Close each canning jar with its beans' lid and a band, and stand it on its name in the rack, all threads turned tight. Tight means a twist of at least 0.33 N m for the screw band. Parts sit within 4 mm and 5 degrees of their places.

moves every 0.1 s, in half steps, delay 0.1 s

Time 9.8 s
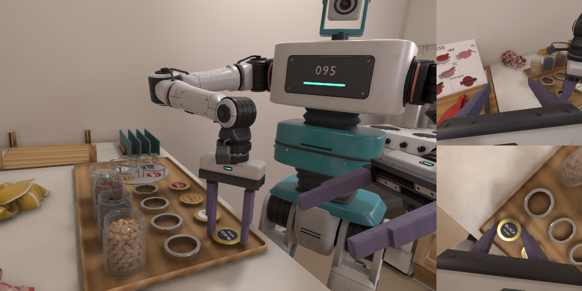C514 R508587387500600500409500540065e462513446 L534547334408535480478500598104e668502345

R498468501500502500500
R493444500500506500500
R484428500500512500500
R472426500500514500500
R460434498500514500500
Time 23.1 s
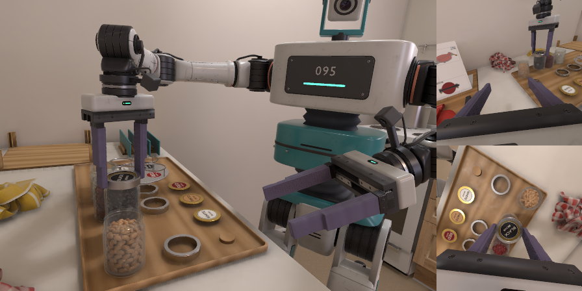C514 R452557388500600500443500418072e454500462 L521551351407534488487500599104e653507337

R528482537500388500500 L445516576500512500500
R527486535500390500500e493492532 L445518576500512500500e415526489
R525490536502390499500e495492531 L446518578500510500500e411524494
R525492536502390499500e496496530 L447516577500510500500e412522500
R527494535500390500500e496500530 L447516577500512500500e416526507
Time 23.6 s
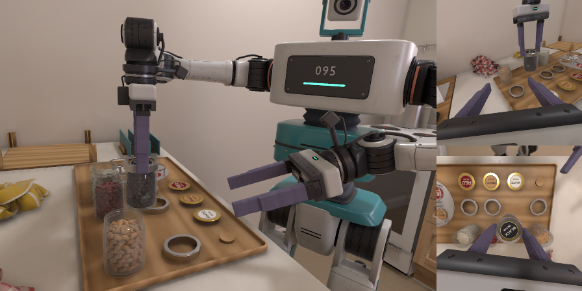C514 R459553398500600500544500410072e452499471 L505556373406534497497500600104e629515333

R527494535500390500500e496500530 L447518577500512500500e416524511
R525494536502390499500e498500529 L446518578500512500500e416524519
R525496536502388499500 L446518578500512500500e419522524
R527498538500388500500 L448518578500512500500e422524529
R527496538500390500500 L450516577500510500500e424520532
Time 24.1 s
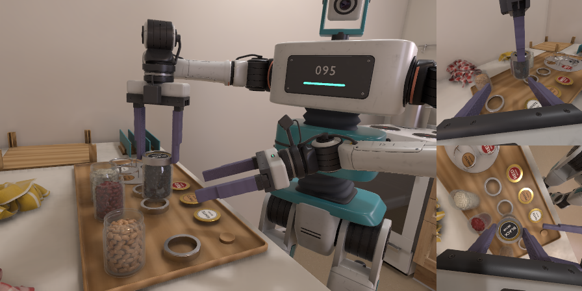C514 R467552407500600500600500494072e452499480 L490561394406534508508500600104e606522337

R528496540502390499500 L448516578502510499500e426518536
R530498540502390499500 L448518578502512499500e431516540
R529498539502390499500 L453516574500512500500e438516541
R524496534500390500500 L458514568500510500500e445514541
R519498526500388500500 L469512550500508500500e461510532
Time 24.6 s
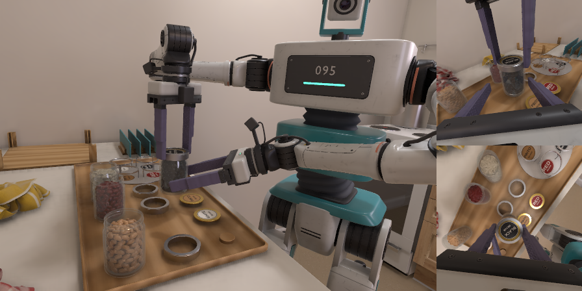C514 R474552418500600500555500584072e452499488 L476565416408534518519500598104e586527347

R513498518502388499500 L481508532e475504521
R507498508502390499500 L492504514500502500500
R503498501500394500500
R500498500501414502500
R500498500501438502500 L502500499500500500460
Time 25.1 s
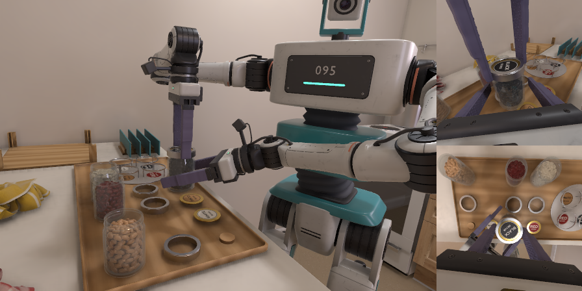C514 R477552422500600500455500589072e452500492 L471567424408534521523500597104e580528353

R500498500500466500500 L500500500500500500460
L500500500500500500460
hold
L502498499500500500460
R500496500500500500500 L500500500500500500474
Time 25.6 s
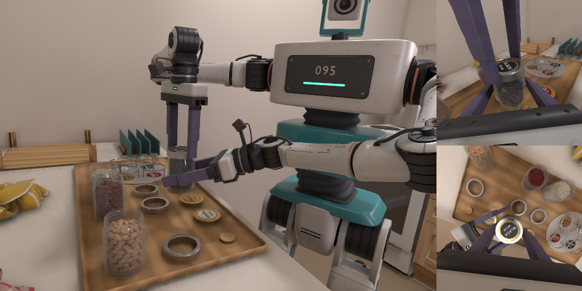C514 R477552422500600500431500572072e452501491 L471567424408534521523500597081e580528353

hold
L501500497
L501500497
hold
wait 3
R501498502500528500504
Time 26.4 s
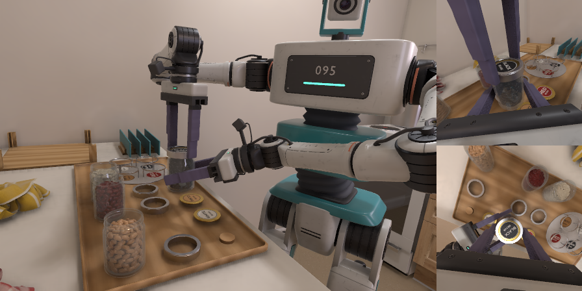C514 R477552422500600500431500572072e452501491 L471567424408534522523500597070e580528353

R501498502500558500500
R500498500502578499500e499494498
R500498500502590499500
R500498500500596500500
R501500502500596500500
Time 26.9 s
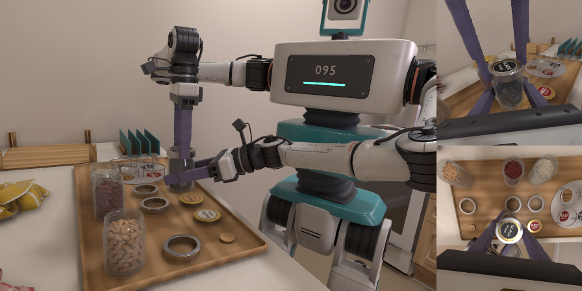C514 R477552422500600500478500597072e452500491 L471567424408534522523500597070e580528353

R501500502500596500500
R500498500501596502500e500492500 Le502502499
R500498500501596502500
R500498500500596500500
R499500503500596500500
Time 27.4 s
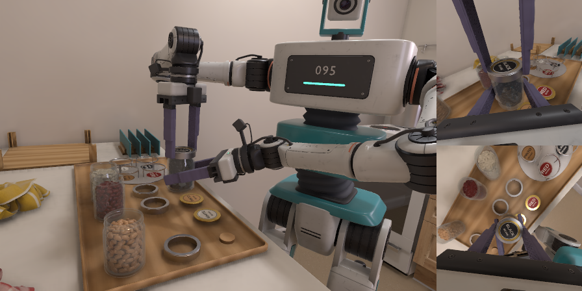C514 R477552422500600500563500578072e452500491 L471567424408534522523501597070e580529353

R499498503500596500500
R499498503501596502500
R500498500501596502500e503492501
R500500500501596502500
R499498503501594502500
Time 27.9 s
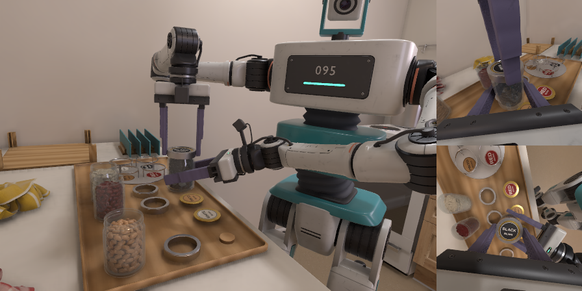C514 R477552422501600500600499499072e452499492 L471567424408533522523501597070e580529353

R499498503501582502500
R499498503502568503500
R501498502502552503500
R499498498501540502500
R497498499500526500500
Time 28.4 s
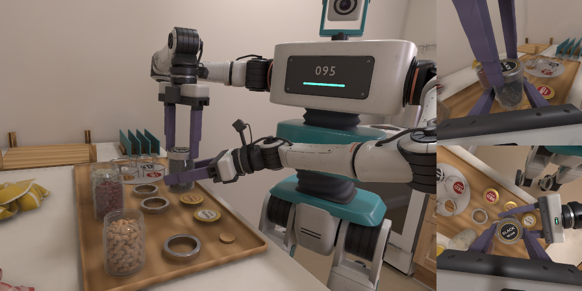C514 R477552422500600500577500436073e452499492 L471567424409534523525500597070e580528352

hold
hold
hold
R498498501501504502490 L502498499500496500534
hold
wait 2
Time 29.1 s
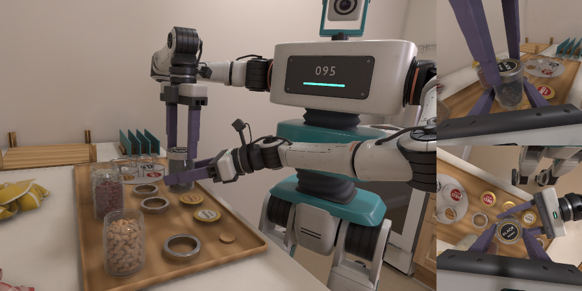C514 R477552422501600500571500429072e452499492 L471567424409534523525500597070e580528352

hold
R502498499
L506500499
L520500495
R497498506 L544500488
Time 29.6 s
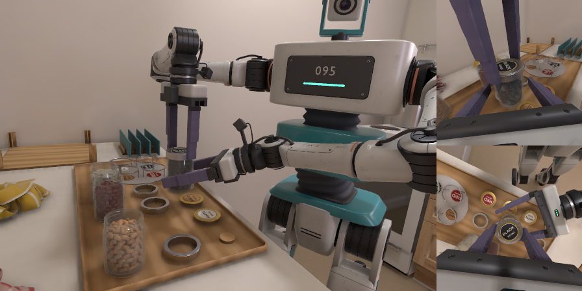C514 R477553422500600501569501428072e452499491 L472567423409534522523500597104e580528352

R490498519 L570498481e551504468
R478496543500502500500 L582494466500498500500e568496458
R465496567500504500500 L579486449e580486454
R458498582500506500500 L571480436498498501500e587476454
R454498589500508500500 L563476424498496501500e591466457
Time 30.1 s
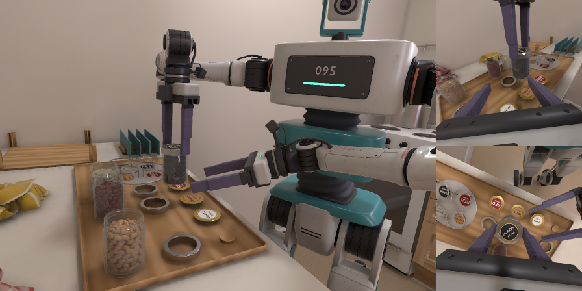C514 R471553433500600500568500427072e454499503 L492565414408534520522500598104e596528343

R453496590500508500500 L557472419500496500500e594456462
R451496591501508502500 L553470416500496500500e598454469
R451498591501508502500 L551470417500496500500e598452478
R451498591503508501500 L550470418500496500500e599452487
R453498590502508499500 L551470417500496500500e600454497
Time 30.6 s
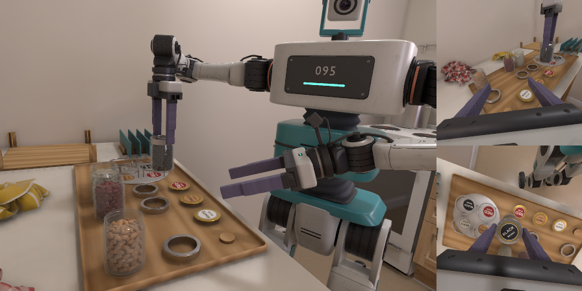C514 R458553458500600500562500422072e468499530 L507557391408534517518500598104e622516333

R453498590500508500500 L551472417500496500500e601458506
R451498591501508502500e555504551 L550472418500496500500e596460514
R451500591501508502500e549506541 L549472421500496500500e587456519
R452502588501508502500 L540476433e569466520
R455502586501508502500 L527484454500498500500e546478515
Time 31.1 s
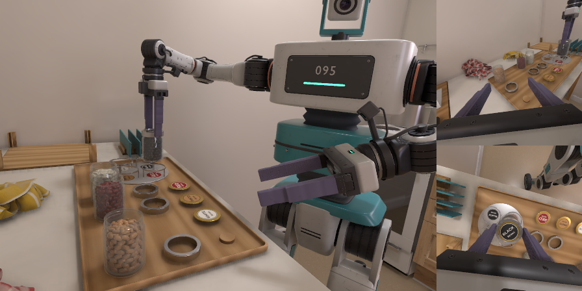C514 R444553484500600500556500417072e483499545 L521549369407534513514500599104e649504335

R463502572 L515492475e521486509
R472504548502502499500 L506498490500498500500e508492502
R485502525502502499500
L499500498
R501498502
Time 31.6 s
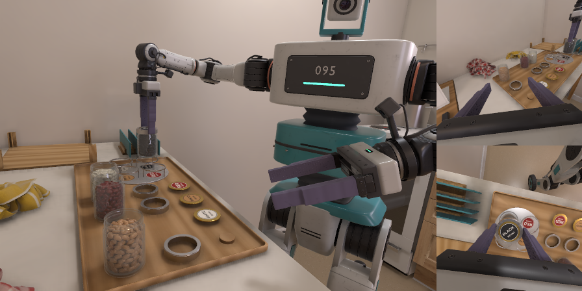C514 R437554498500600500553500415071e490499550 L523548364407534512513500599104e655500338

R500498500
hold
hold
R502500499
R500504500
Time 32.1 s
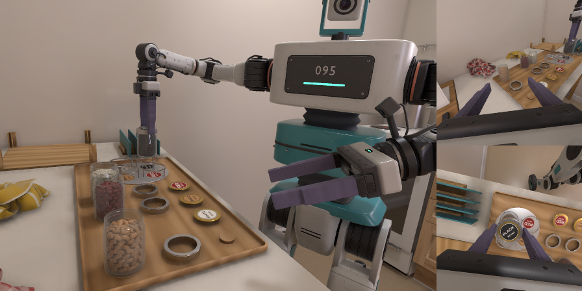C514 R436555498500600500553500415071e490499550 L523548364407534512513500599104e655500338

R501514502
R501522502
R500528500
R500530500
R500528500
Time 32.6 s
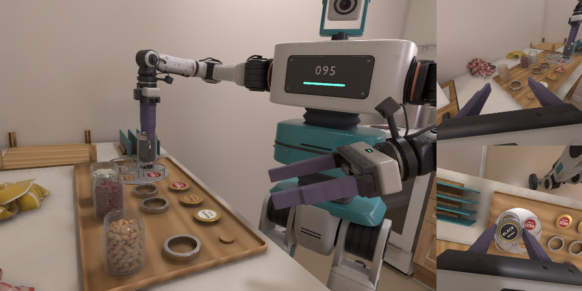C514 R436561498500600500553500415071e490499550 L523548364407534512513500599104e655500338

R502522499
R500512500
R500504500
R500500500
hold
hold
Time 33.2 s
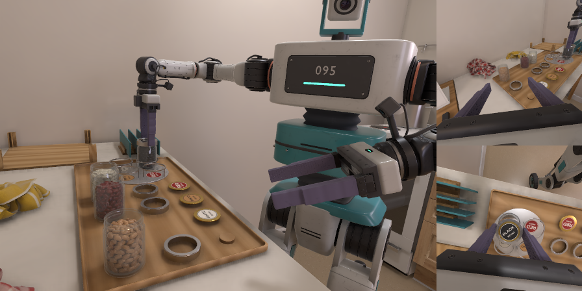C514 R436565498500600500553500415071e491498550 L523548364407534512513500599104e655500338

R500502500500500500516
hold
hold
hold
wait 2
R502492499
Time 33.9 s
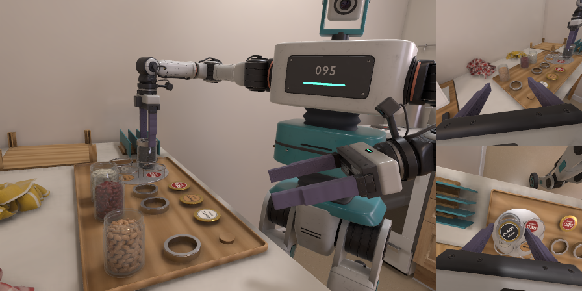C514 R436566498500600500553500415087e491498550 L523548364407534512513500599104e655500338

R502476499500498500500
R506466490498492501500
R517464474500480500500
R533472453500466500500e482508489
R546488432500454500500
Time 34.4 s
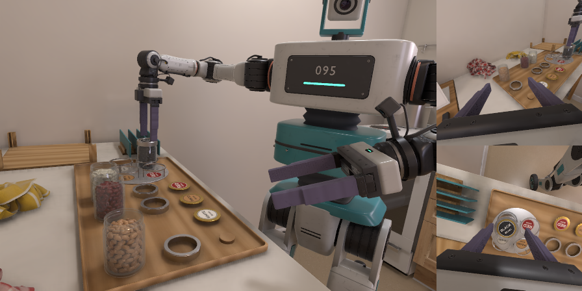C514 R438559495499600500559500419087e490498550 L523548364407534512513500599104e655500338

R552498419500444500500
R557500414502440499500
R557500414499436498493
R558502416499434498500
R558502416499432498500
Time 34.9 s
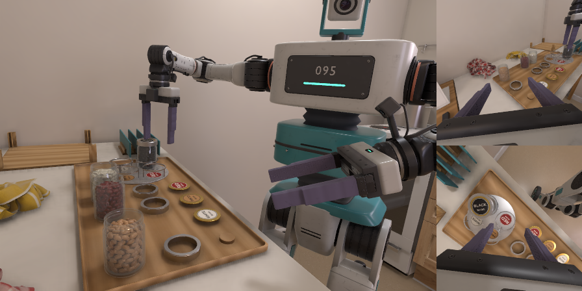C514 R452558474499600500592501461087e481498543 L523548364407534512513500599104e655500338

R557502414499430498500
R557504414499428498500
R558504416500426500500
R558506416500428500500
R557508414499430498500e448500403 Le499500498
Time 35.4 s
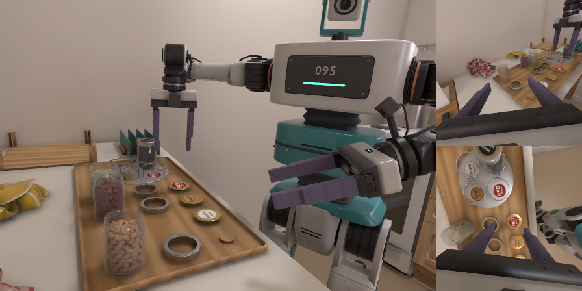C514 R468558451499600501596501528080e464499525 L523548364407534512513500599104e655500338

R555510415499430498500e455500399
R555514415499430498500e463502392
R556518417499432498500
R554522418497436499500
R552528426498442501500
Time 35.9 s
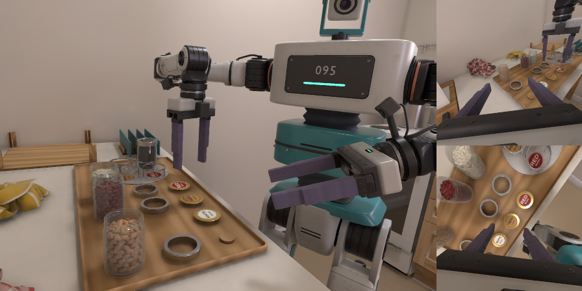C514 R484562427500600501557500582080e453500495 L523548364407534512513500599104e655500338

R545532435500452500500
R536538447499460498500
R525544460497466499500
R515544475497474499500
R507540489500484500500
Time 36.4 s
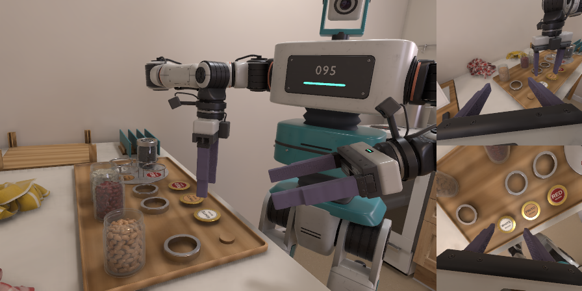C514 R495572411500600500516500599080e453505472 L523548364407534512513500599104e655500338

R502528496500492500500
hold
hold
hold
R500500500
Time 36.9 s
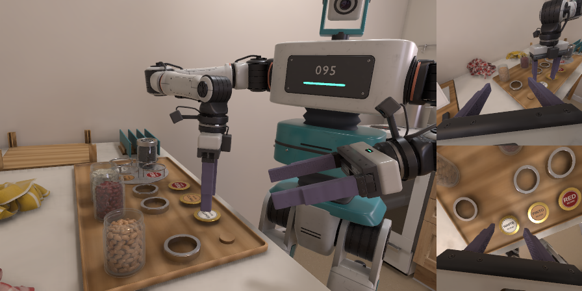C514 R496578409500600500508500600080e453508470 L523548364407534512513500599104e655500338

R500506500
R500518500e498500504
R500528500
R500532500
R501532502
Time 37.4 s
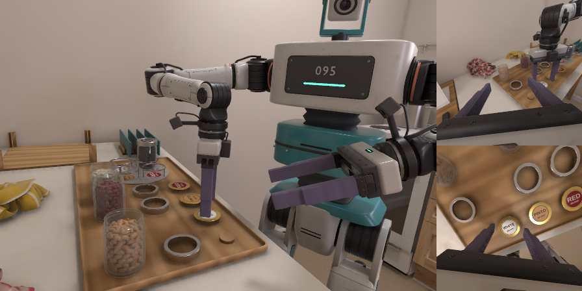C514 R496582409500600500508500600080e453509470 L523548364407534512513500599104e655500338

R498524501
R498516501
R499508498
R502504499
hold
